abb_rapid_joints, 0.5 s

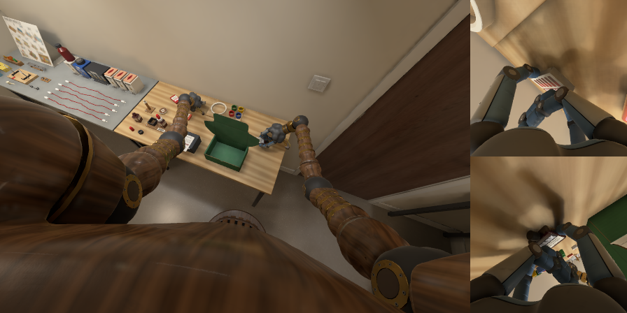R joints 8 29 -22 57 51 -84 -93, 706 -9 22, -10 63 -77, -12 76 64, 0, tips 0 34 114, 35 0 185, 0 -8 139, -35 0 185. L joints 27 37 -10 40 13 -35 -11, 909 554 20, 65 16 -74, -72 -18 -67, 0, tips 0 -34 115, 38 0 182, 0 7 139, -38 0 182. Torso joints 572. Base. Camera 98 18 945, 42 12 -90, 27 -96 0
T_ROB_R: MoveAbsJ [7.6,28.9,-22.2,56.8,50.8,-84.0,-92.8], vmax, fine, tool0;
T_ROB_R: g_MoveTo 0.0;
T_ROB_R: Set_thumb [0.0,33.7,114.2];
T_ROB_R: Set_index [35.1,0.3,185.1];
T_ROB_R: Set_middle [0.0,-8.0,139.0];
T_ROB_R: Set_ring [-34.5,0.5,185.1];
T_ROB_L: MoveAbsJ [26.6,37.2,-9.9,39.9,13.5,-34.9,-10.7], vmax, fine, tool0;
T_ROB_L: g_MoveTo 0.0;
T_ROB_L: Set_thumb [0.0,-34.4,114.6];
T_ROB_L: Set_index [37.8,-0.1,181.9];
T_ROB_L: Set_middle [0.0,7.1,139.0];
T_ROB_L: Set_ring [-37.7,-0.1,181.9];
Set_torso [571.7];
Set_base [0.0,0.0,0.0];

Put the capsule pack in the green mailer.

T_ROB_R: MoveAbsJ [9.4,24.8,-20.9,70.8,48.8,-88.4,-80.8], vmax, fine, tool0;
T_ROB_R: Set_thumb [0.0,33.3,118.6];
T_ROB_R: Set_index [29.6,-2.3,183.9];
T_ROB_R: Set_middle [0.0,-12.7,132.8];
T_ROB_R: Set_ring [-29.0,-0.5,183.8];
T_ROB_L: MoveAbsJ [28.6,32.1,-10.0,57.4,12.0,-48.3,-10.1], vmax, fine, tool0;
T_ROB_L: Set_thumb [0.0,-34.5,121.7];
T_ROB_L: Set_index [30.8,-0.1,179.8];
T_ROB_L: Set_middle [0.0,11.9,132.1];
T_ROB_L: Set_ring [-31.0,-0.1,180.1];
